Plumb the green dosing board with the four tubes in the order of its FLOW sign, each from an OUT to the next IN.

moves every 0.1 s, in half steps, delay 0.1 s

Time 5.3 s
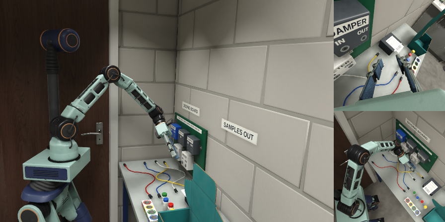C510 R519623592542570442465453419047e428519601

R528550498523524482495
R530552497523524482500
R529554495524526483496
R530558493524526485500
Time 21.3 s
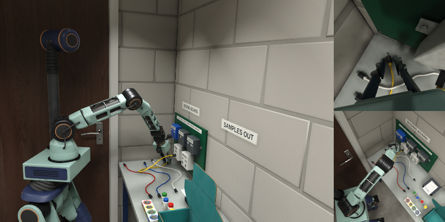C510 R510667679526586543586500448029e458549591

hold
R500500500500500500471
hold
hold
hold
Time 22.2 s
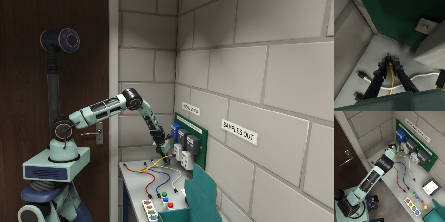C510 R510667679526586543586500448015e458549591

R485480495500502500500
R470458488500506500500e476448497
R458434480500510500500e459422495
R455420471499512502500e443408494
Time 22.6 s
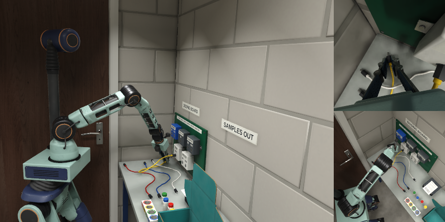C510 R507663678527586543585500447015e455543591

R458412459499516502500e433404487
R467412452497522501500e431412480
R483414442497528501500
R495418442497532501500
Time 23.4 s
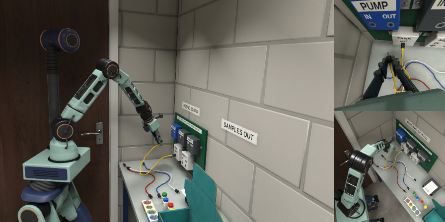C510 R497626661541586530558501419015e426510586

R495444568498536499500
R515464570500532500500
R530490551500522500500
R529506526501510498500
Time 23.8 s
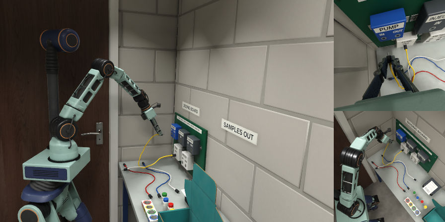C510 R495613675547586517535500406015e420511596

R518506508
hold
hold
R500500500
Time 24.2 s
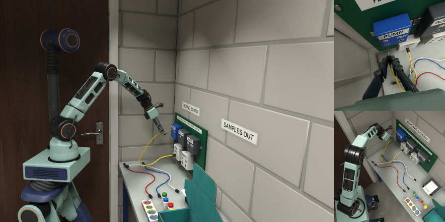C510 R499614678549586516531500405015e422515600

hold
hold
hold
R513500500
R525498500499498502500
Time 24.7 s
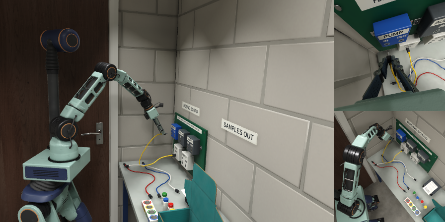C510 R499614678549586516531500405015e422515600

R528500503
R526500504
R523498507
R521500507503500499500
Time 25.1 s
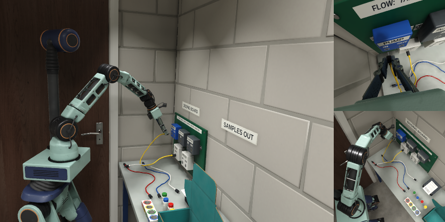C510 R505614678548587516531500405015e426517601

R521500507
R523498507501500496500
R527496507502500494500
R531496508502500492500
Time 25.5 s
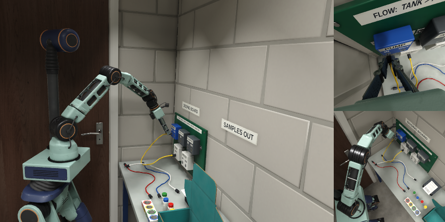C510 R509614679548586516531500405015e428520602

R535494509503500490500
R541494509
R543494510506498489500
R534496507505498491500
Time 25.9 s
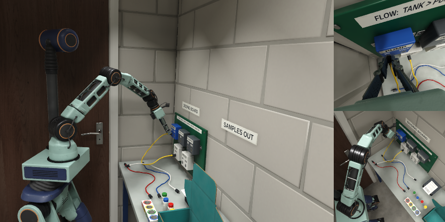C510 R510614680549586515531499405015e429521603

R522498505504500495500
R508498501503500499500
R502500501502500501500
R498500499499500502500
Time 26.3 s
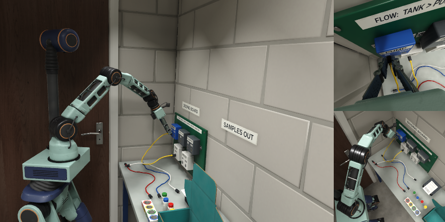C510 R510614680549586516531500405015e429521602

hold
hold
R498500499499500502511
hold
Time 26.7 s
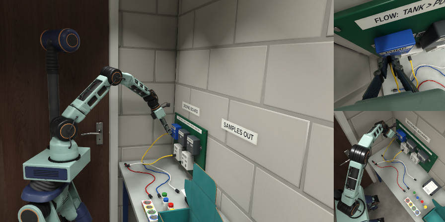C510 R510614680548586516531500405015e429520602

hold
R500500500
R498496499
R489480496
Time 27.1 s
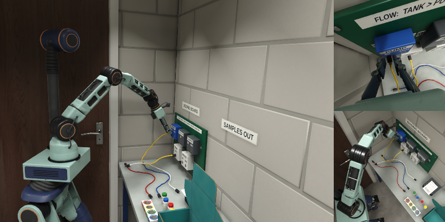C510 R510614680548586516531500405026e429521602

R477460493500496500500e486474477
R468444490500486500500e484462459
R466438487500474500500
R468452490500466500500
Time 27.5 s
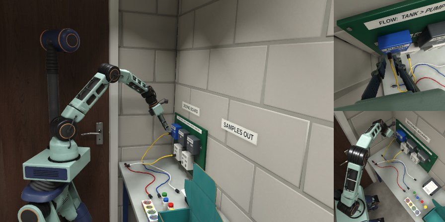C510 R506606679547586518536500407026e426515597

R473472491500464500500
R476486490500462500500
R476490490499462502500
R476492488499464502500
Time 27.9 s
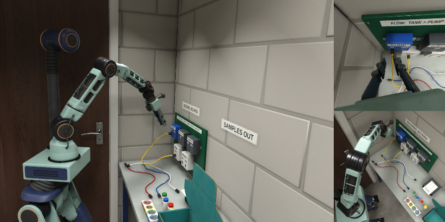C510 R499599676541586530560500420026e425509586

R476496488499464502500
R475498488500462500500
R475496488500462500500
R476496488499462502500
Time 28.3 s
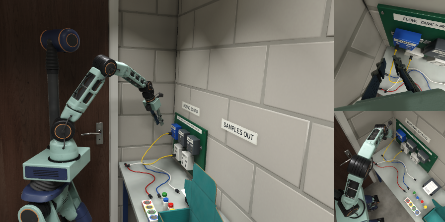C510 R494597674531586540580500440026e427507576

R474500490497462501500
R475500488500462500500
R475500488500462500500
R477500486499462502500
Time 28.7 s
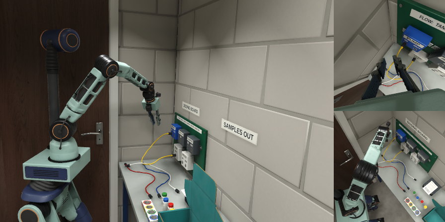C510 R488597671518586547593499464026e431508567

R475500488499462502500
R475500488500462500500e534524467
R475500488500462500500
R477500486499462502500
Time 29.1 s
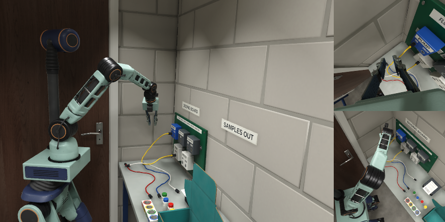C510 R483596668504586550600499493026e437512560

R477500486499462502500
R475502486500462500500
R475504486500462500500
R476502488499464502500
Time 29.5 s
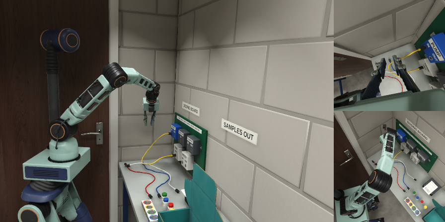C510 R477597665490587549598499522026e444517555

R476504488497464501500
R475506488498462499500
R475508488500462500500
R477510486500462500500
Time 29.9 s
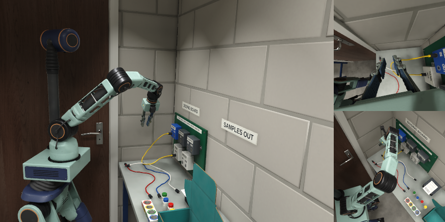C510 R472597662477587544588500548026e449523554

R479512487500464500500
R477514486499462502500
R479518487499462502500
R479522487500462500500
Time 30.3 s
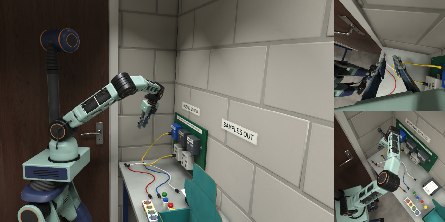C510 R467600659465587535570500571026e454529556

R479526487498462499503
R481532488498464499500
R482542490500464500500
R486560491500464500500e526548523
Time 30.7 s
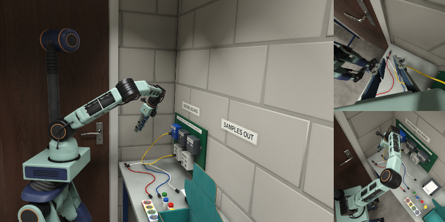C510 R462606656457587523547500588029e458535560

R488580492500464500500
R493596496500470500500
R498602499500476500500
R498606499500480500500
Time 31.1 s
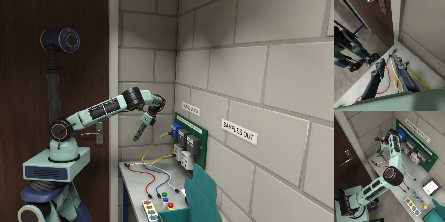C510 R460623655452587512523500597029e463546565

R496606501500482500500
R485602500501488498500
R478592503501494498500
R479570502e508536507
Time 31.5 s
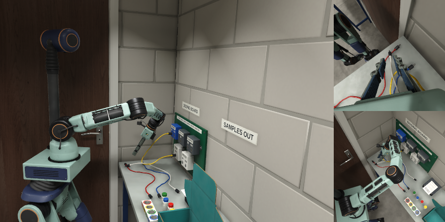C510 R458646655450587505510500600029e467558572

R487546502
R494522500
hold
hold
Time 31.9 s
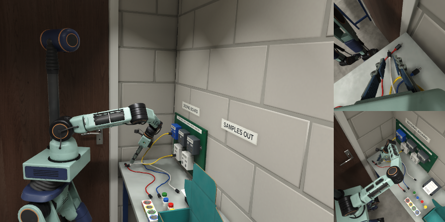C510 R455657655451587504509500600029e468564573

hold
hold
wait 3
R503500499
hold
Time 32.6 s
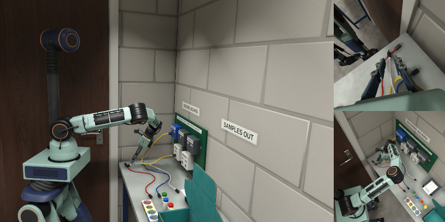C510 R455657655451587504509500600029e468564573

R500500500
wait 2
R496500501499502491500
R492500499497504482500
R485500501498504474500
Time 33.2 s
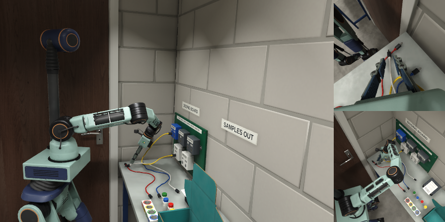C510 R455657655453588504510500600029e468562573

R485502501497504470500
R483504501496504465500
R483508501496506467500
R483520501496504472500
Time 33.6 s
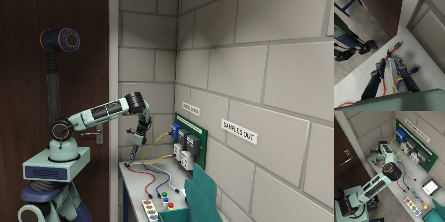C510 R451658655474596503513500599029e463549575

R485530501498502480500
R491530501499502489500
R497522501
hold
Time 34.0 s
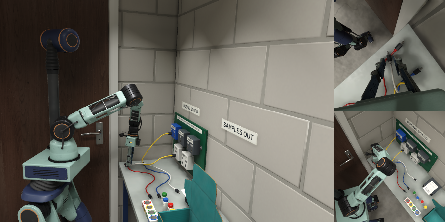C510 R448663656490599502515500599029e458543583

hold
R500500500500500500471
hold
hold
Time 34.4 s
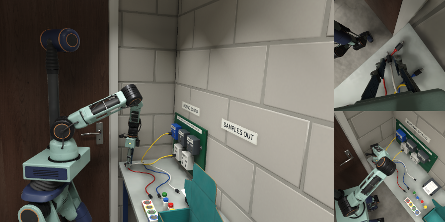C510 R448665656490599502516500599029e458543583

hold
hold
hold
hold
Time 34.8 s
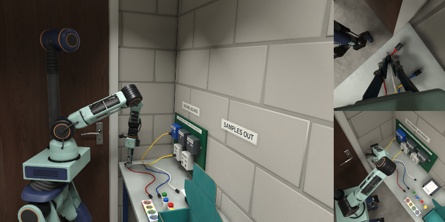C510 R448665656490599502516500599015e458543583

hold
hold
R500474500500506500500
R501444498502512501500e491470476
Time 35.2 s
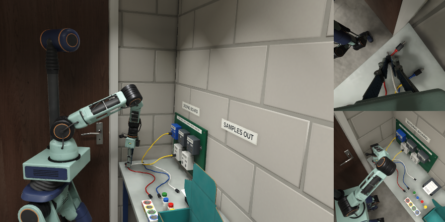C510 R448665656490599502516500599013e458543583

R501416498504516499500e482452463
R502402501504522499500e475442459
R506398502504528501500e471440459
R512408502506534502500
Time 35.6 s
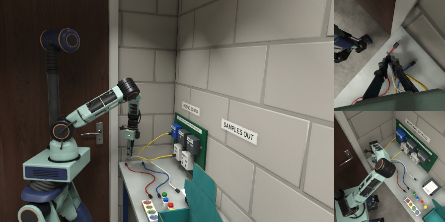C510 R448648656491599506528497596013e454533576

R518424504508536502500
R520440504508536502500
R523450505508538501500
R523458505508538501500
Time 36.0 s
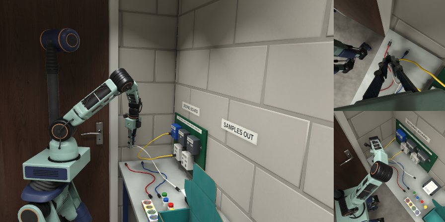C510 R452630656492599514552492585013e448522568

R523466505508536501500
R527470507508536501500
R528476505508538501500
R528478505508538501500
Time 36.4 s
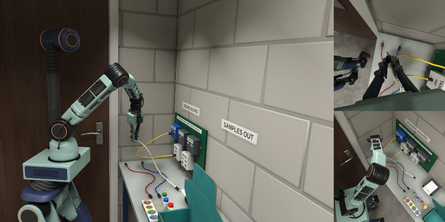C510 R457622658497598521574488566013e443516565

R528480505508538501500
R530482505508536501500
R532486506509536499500
R530488505507538498500
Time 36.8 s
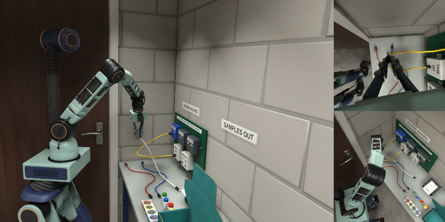C510 R464617659503596528590485541013e438512563

R528488505506538500500
R530490505508538501500
R532492506508536501500
R532492506508536501500
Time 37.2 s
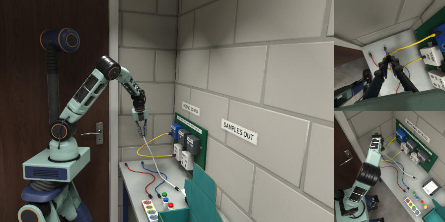C510 R470615660511594531598484513013e433509565

R530492505509538499500
R530494505509538499500
R530494505508536501500e489496515
R532494504506536500500e491498516
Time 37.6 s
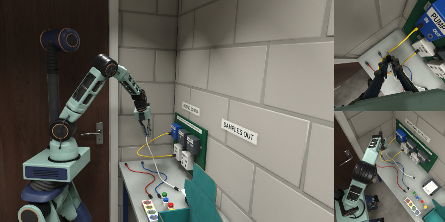C510 R477613661520592533597484484013e429506569

R532494504506538500500
R530492505508538501500
R532494506509538499500
R532496504509538499500
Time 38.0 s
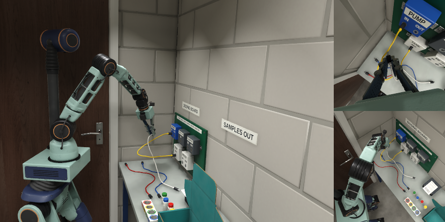C510 R484612662529591531589487457013e427506573

R530496505508536501500
R532496506508536501500
R532498504508538501500
R532500504508538501500
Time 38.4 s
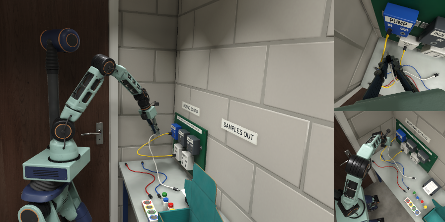C510 R491611663537589528573491433013e425506578

R532502506506538500500
R532504506506538500500
R532508506509536499500
R530512505509534499500
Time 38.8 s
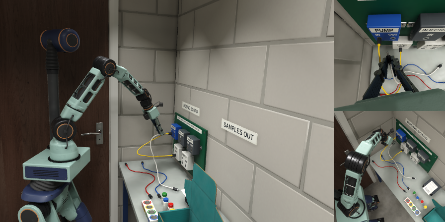C510 R498612665543588521551495414013e424508585

R525512506506530500500
R517512505504520499500
R508508502503510499500
hold
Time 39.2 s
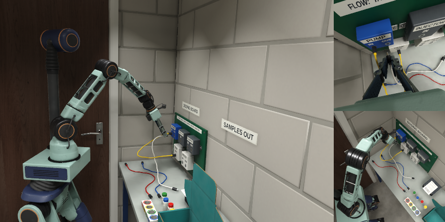C510 R504614666548587516531500405013e425512591

hold
hold
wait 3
R511500499499500502500
R521500498
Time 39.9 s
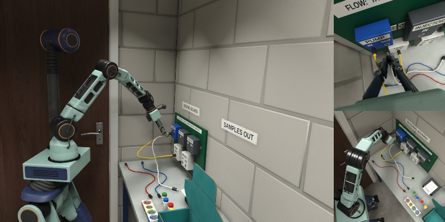C510 R504615666548586515530500405013e425512592

R525502500499500502500
R526498504
R523500505
R521500507
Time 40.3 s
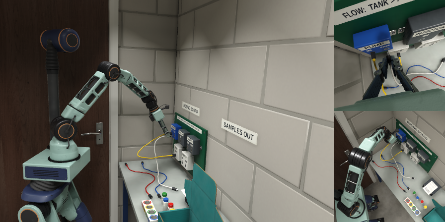C510 R509615666547587515530500405013e429514592

R521498507501500498500
R521498507501500496500
R527498507502500494500
R533498508504500493500
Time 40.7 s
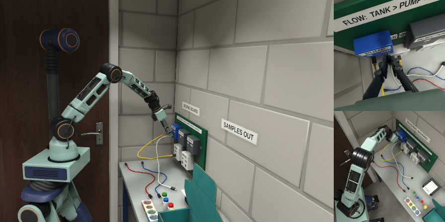C510 R512615667547587514530500405013e431516593

R537496510504500493500
R544496512503500490500
R544496512
R539496510
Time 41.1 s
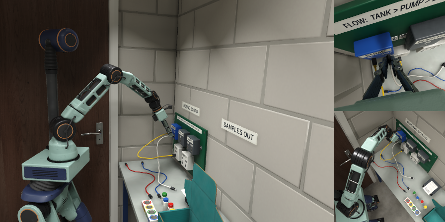C510 R513615667548587514529500404013e432518594

R522496505504498495500
R510498501503498497500
R504498501503500499500
R500500500500500500500
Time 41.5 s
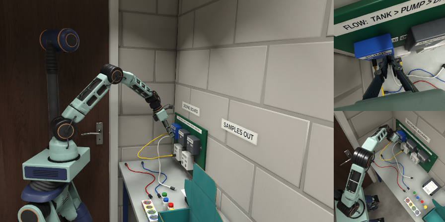C510 R514615668548587515530500405013e432517594

R500500500
R500500500500500500500
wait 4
R498500499
hold
hold
R498500499499500502512
hold
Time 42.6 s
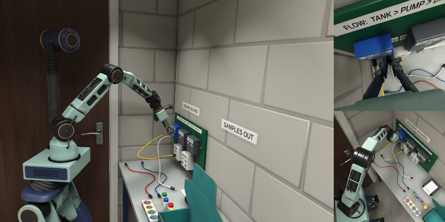C510 R514615668548587515530500405013e432517594

hold
hold
R500500500
hold
R494490498
